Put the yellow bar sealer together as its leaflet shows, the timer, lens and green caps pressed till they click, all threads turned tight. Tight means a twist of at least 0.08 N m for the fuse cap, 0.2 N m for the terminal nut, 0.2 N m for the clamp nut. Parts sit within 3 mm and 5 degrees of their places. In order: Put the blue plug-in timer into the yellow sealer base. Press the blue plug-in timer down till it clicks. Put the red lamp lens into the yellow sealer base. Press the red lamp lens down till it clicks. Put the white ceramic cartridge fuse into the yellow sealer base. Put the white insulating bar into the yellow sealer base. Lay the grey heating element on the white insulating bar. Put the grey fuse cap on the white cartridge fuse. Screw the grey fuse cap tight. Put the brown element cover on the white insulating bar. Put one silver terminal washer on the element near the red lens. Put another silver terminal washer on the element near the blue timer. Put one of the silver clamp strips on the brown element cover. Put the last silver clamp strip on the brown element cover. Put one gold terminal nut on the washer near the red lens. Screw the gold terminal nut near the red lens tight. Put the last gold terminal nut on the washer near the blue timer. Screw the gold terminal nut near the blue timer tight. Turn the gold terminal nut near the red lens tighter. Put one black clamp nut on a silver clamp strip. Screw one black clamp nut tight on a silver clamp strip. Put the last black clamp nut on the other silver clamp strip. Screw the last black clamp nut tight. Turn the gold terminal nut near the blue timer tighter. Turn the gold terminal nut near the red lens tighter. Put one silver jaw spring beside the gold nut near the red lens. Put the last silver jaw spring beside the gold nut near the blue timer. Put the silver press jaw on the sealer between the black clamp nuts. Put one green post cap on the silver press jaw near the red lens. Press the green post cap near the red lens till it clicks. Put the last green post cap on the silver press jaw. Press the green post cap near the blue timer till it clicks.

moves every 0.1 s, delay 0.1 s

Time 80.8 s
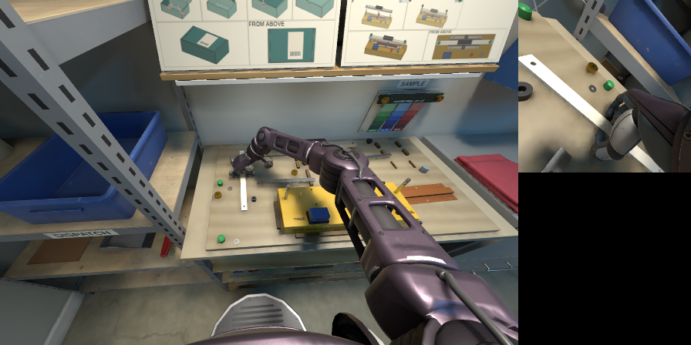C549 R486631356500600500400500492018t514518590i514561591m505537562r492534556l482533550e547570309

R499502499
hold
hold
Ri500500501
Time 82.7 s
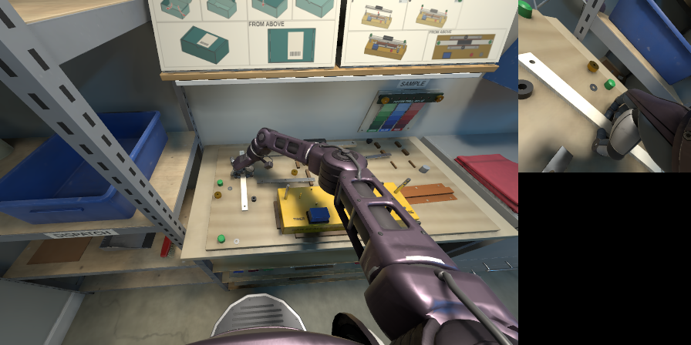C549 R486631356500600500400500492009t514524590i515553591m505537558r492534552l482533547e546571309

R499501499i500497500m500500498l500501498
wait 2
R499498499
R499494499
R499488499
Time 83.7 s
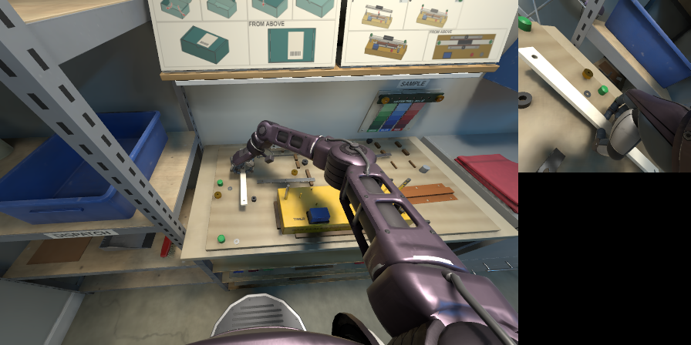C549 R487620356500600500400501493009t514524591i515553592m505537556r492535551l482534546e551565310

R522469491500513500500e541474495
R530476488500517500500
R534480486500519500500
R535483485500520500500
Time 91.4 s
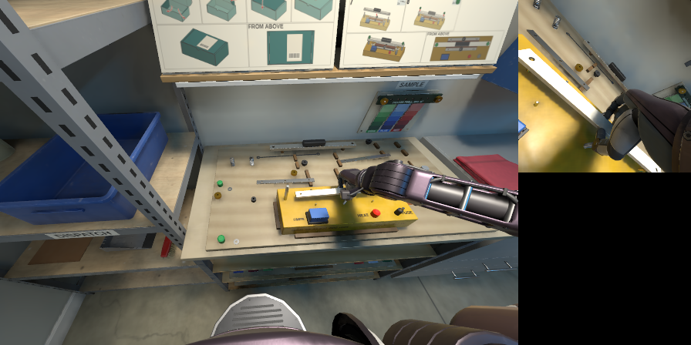C549 R567611324508600501496500600009t514524591i515553591m505537556r492535550l482534545e614552256

R499502500
R499501500500500501500
R499501500500500501500
hold
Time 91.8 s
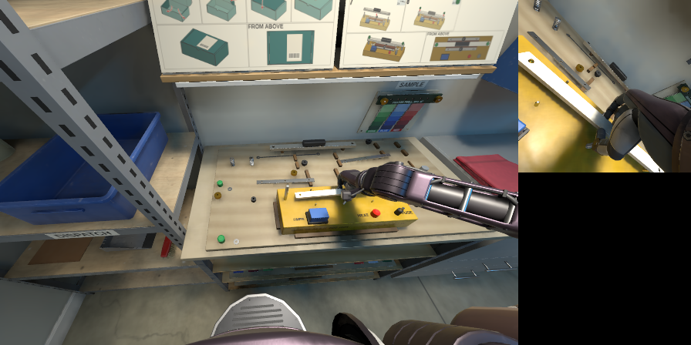C549 R567612324506600501496500600009t514524591i515553591m505537556r492535550l482534545e614553256

R499501499500500501500
R499500499
hold
hold
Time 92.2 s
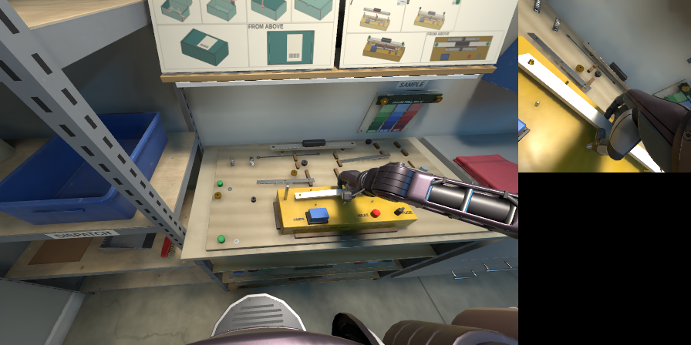C549 R567612324505600501496500600009t514524591i515553591m505537556r492535550l482534545e614553256

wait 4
R499499500
R499497500500500501500
R499496500500501502500
R499497499
hold
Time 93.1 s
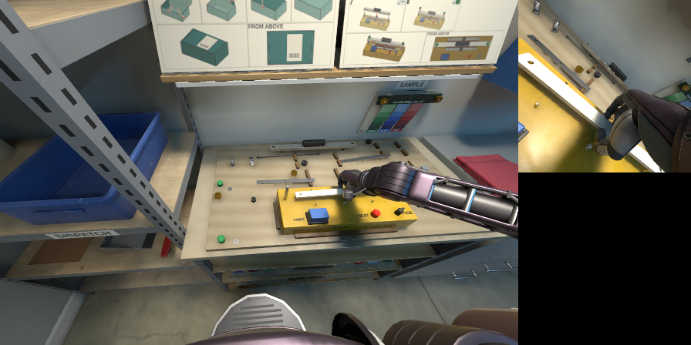C549 R567612324503600501497500600009t514524591i515553591m505537556r492535550l482534545e614552255

R499500499500501500500
R499501499500501501500
hold
hold
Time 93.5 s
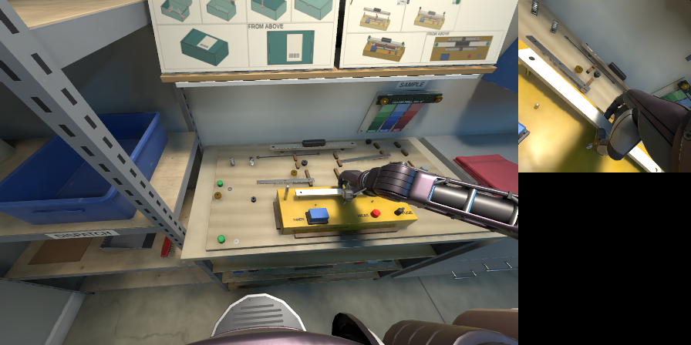C549 R567612324502600501497499600009t514524591i515553591m505537556r492535550l482534545e614553254

hold
hold
hold
R499500500t501502499i500497499
R499500500500500501500
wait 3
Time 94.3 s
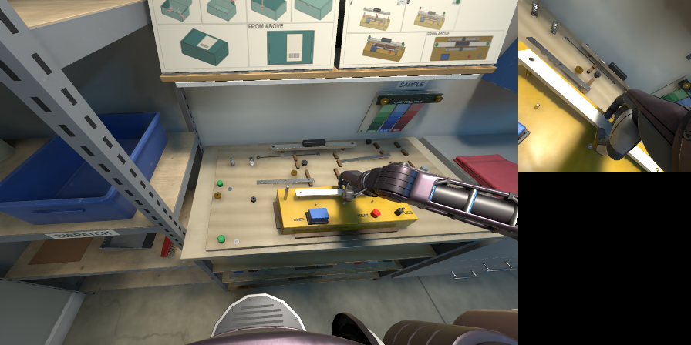C549 R567612324501600501497499600009t515524591i515553591m505537556r492535550l482534545e614553254

R500500500
hold
R499500500
R498500500500499501500
hold
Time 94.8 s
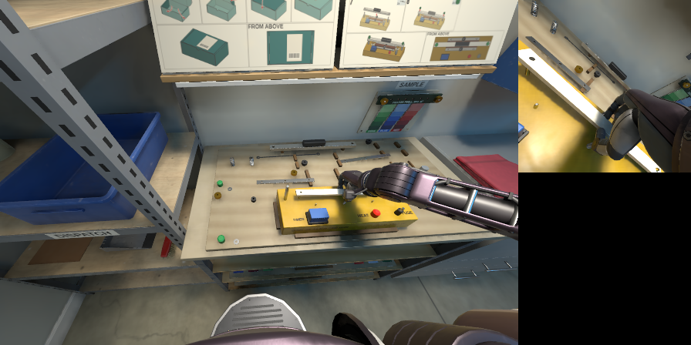C549 R567612324501600501497499600009t515524591i515553591m505537556r492535550l482534545e614553254

R499500499
R499500499500501500500
hold
hold
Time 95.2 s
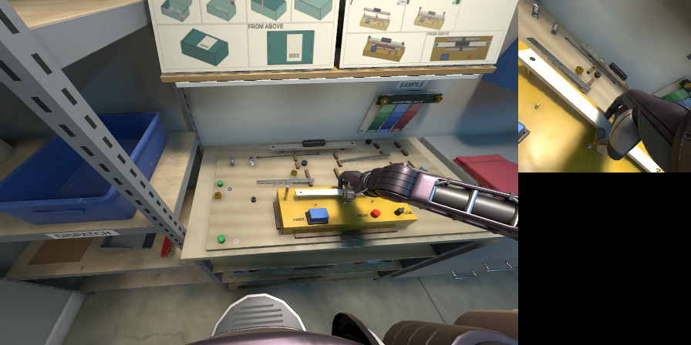C549 R567612324500600501497499600009t515524591i515553591m505537556r492535550l482534545e615553254

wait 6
R499499500
R499497500500500498500
R499496500
R499496499500499498500
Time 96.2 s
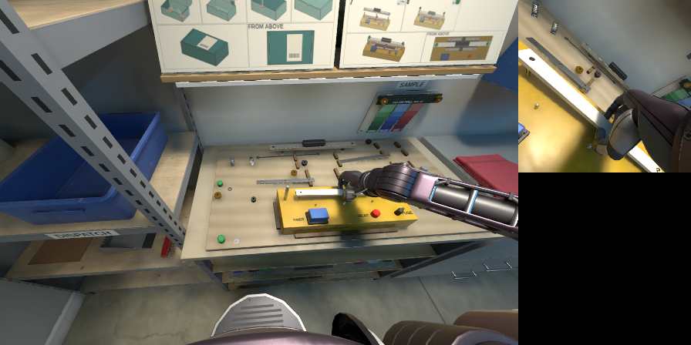C549 R567612324501600501497500600009t515524591i515553591m505537556r492535550l482534545e614553254

R499498498
R499500499
hold
R499501500500500499500
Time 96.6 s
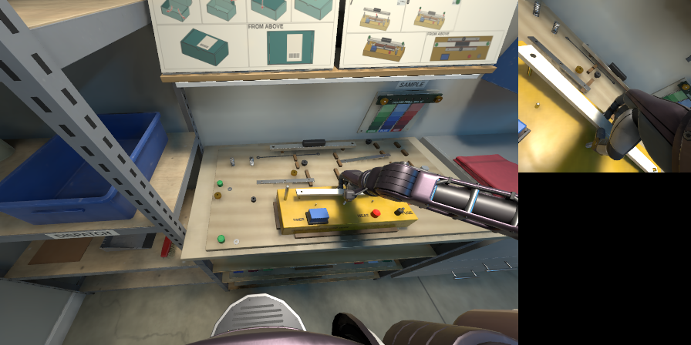C549 R567612324503600500496500600009t515524591i515553591m505537556r492535550l482534545e614553254

hold
R498500499
hold
hold
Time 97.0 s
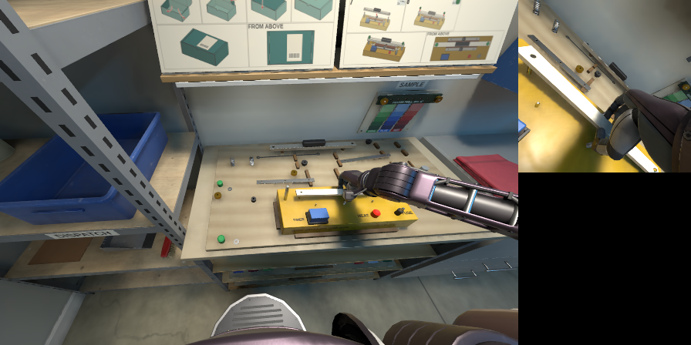C549 R567612324503600500496500600009t515524591i515553591m505537556r492535550l482534545e614553255

R499500499500499499500
hold
R499500500
hold
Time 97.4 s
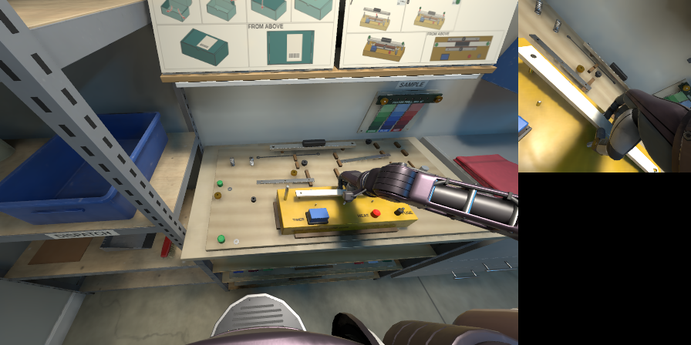C549 R567612324504600500495500600009t515524591i515553591m505537556r492535550l482534545e614553255

R499500500
hold
R499500500500501499500
hold
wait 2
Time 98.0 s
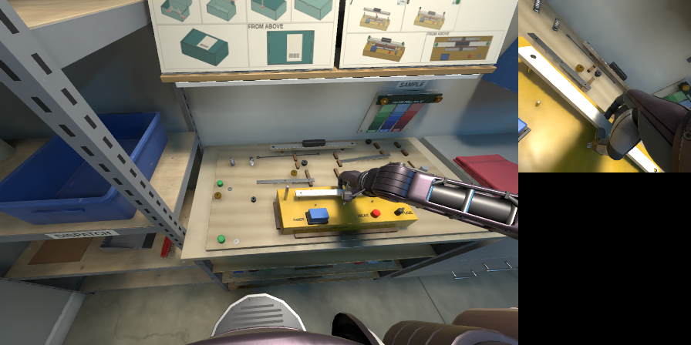C549 R567612324505600500496500600009t515524591i515553591m505537556r492535550l482534545e614553255

R499500499
Rt499501499
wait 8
R499499500500500499500
R499498500500499499500
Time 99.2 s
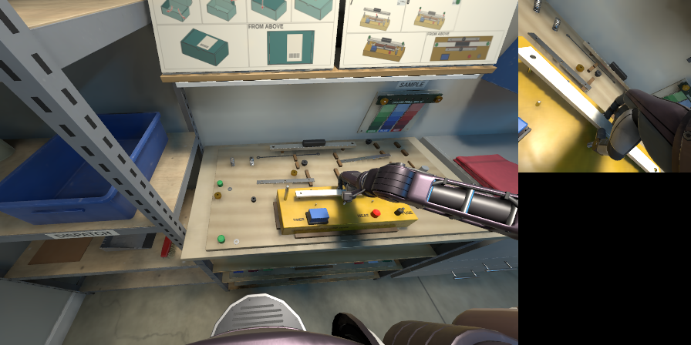C549 R567612324505600500496500600008t514524590i515553591m505537556r492535550l482534545e614553255

hold
R499498501500500500500
hold
R499500500500501499500
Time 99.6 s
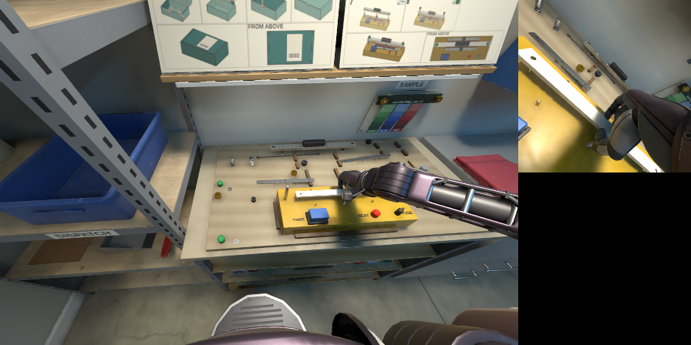C549 R567612324506600500496500600009t514524590i515553591m505537556r492535550l482534545e614553256

hold
R498500499500499499500
R499500499
hold
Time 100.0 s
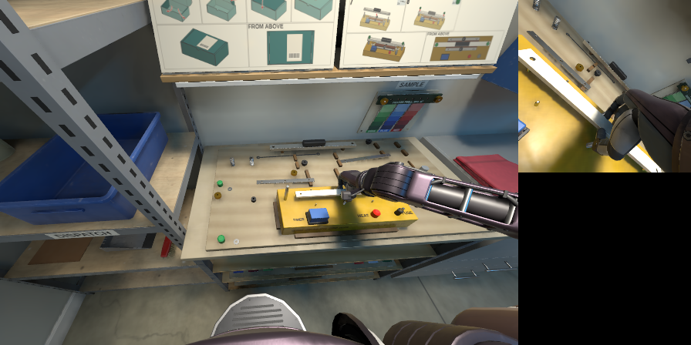C549 R567612324507600500495500600009t514524590i515553591m505537556r492535550l482534545e614553256

R499500500500501499500
hold
hold
R499500500
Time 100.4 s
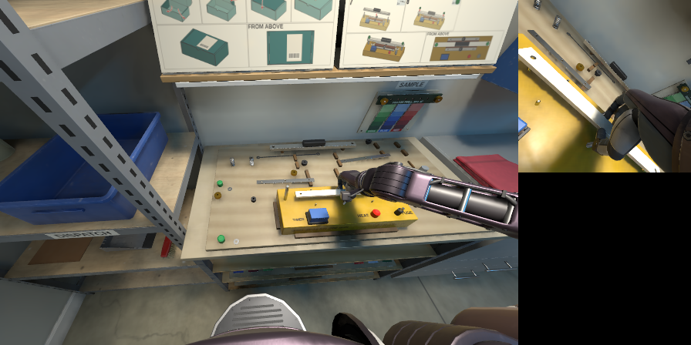C549 R567612324508600500496500600009t514524590i515553591m505537556r492535550l482534545e614553256

hold
R499500500
R499500500500501499500
hold
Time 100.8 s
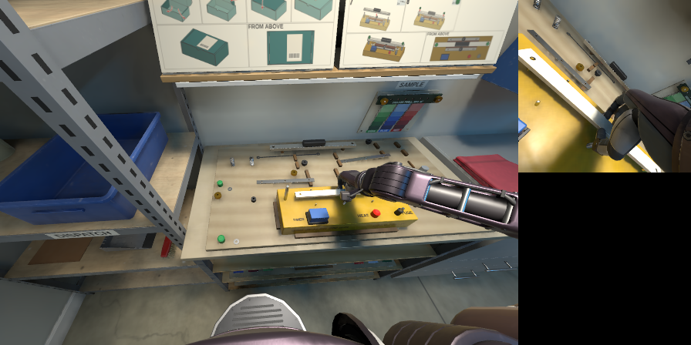C549 R567612324508600500496500600009t514524590i515553591m505537556r492535550l482534545e614553257

R499501500500500499500
hold
R499501499500499500500
hold
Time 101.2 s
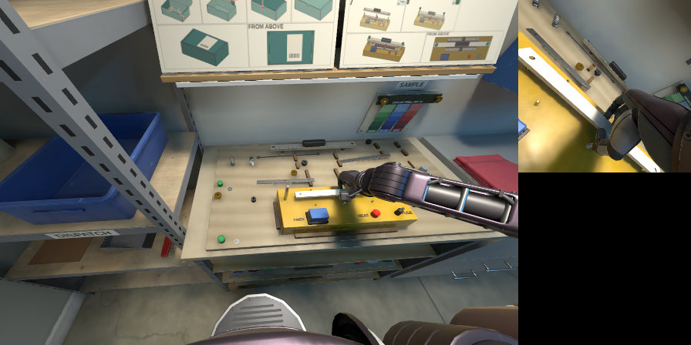C549 R567613324509600501496500600009t514524590i515553591m505537556r492535550l482534545e614553257

hold
R499501499500500499500
hold
hold
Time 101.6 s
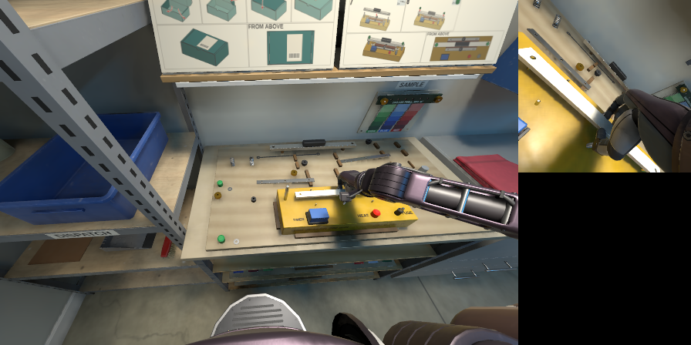C549 R567613324509600501496499600009t514524590i515553591m505537556r492535550l482534545e614553257

R499499500
hold
hold
hold
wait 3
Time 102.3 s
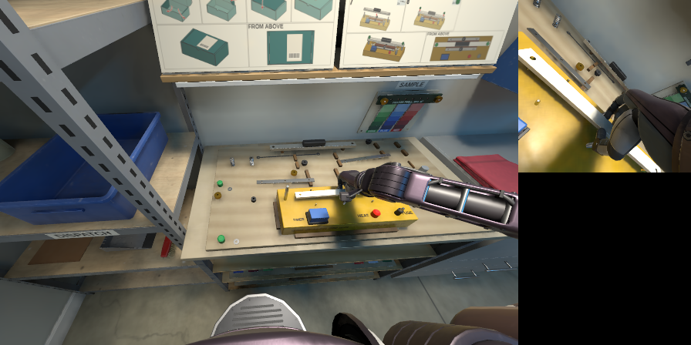C549 R567612324509600501496499600009t514524590i515553591m505537556r492535550l482534545e614553257

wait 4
R499499500500500501500
hold
R499498499500500502500
R499499499
hold
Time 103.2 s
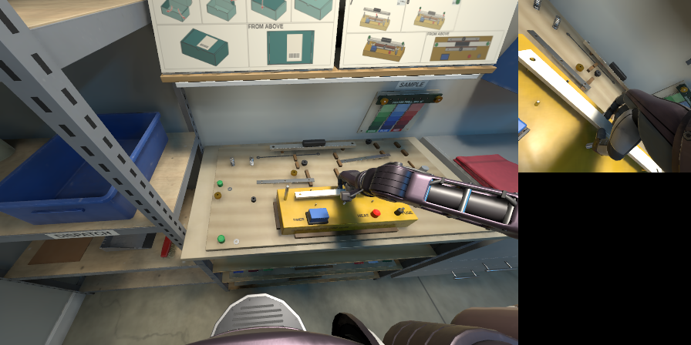C549 R567612324507600501496499600009t514524590i515553591m505537556r492535550l482534545e614553256

hold
R499500500
hold
hold
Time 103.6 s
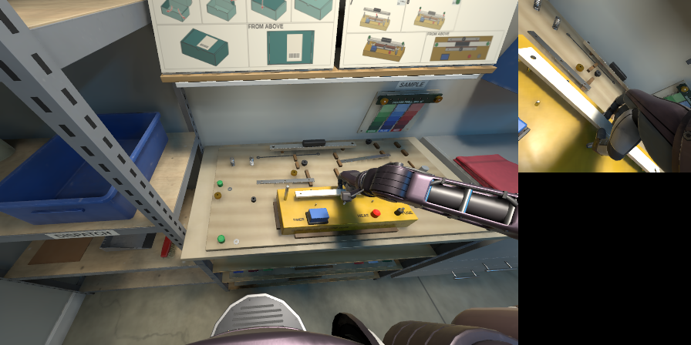C549 R567612324507600501496499600009t514524590i515553591m505537556r492535550l482534545e614553256

R499500500500499500500
R499500501500499501500
hold
R499500500
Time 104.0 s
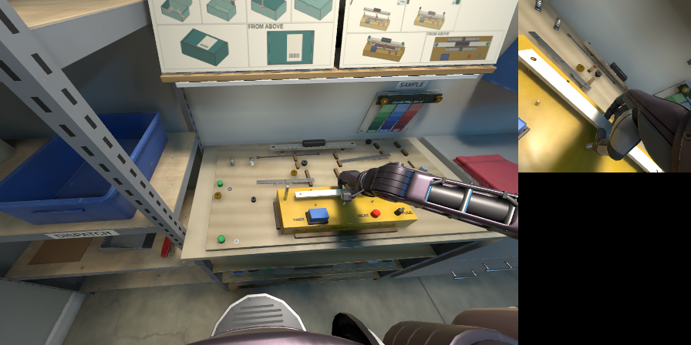C549 R567612324506600501495499600009t514524590i515553591m505537556r492535550l482534545e614553256

hold
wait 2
R499501499500501500500
hold
hold
